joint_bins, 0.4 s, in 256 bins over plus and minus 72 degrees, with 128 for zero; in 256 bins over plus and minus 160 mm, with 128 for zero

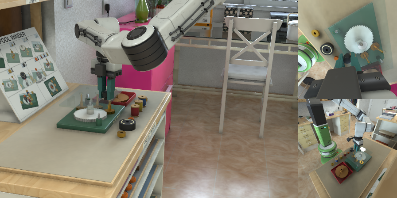R joints -63 59 100 111 -58 -93 -123, 694 -7 110, 0 0 -100, 96 -28 0, 23. Torso joints 513. Base. Camera 281 1294 554, 19 -93 -32, -98 -21 3

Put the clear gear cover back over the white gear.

127 126 131 125 131 131 130 0 128 128 128 128
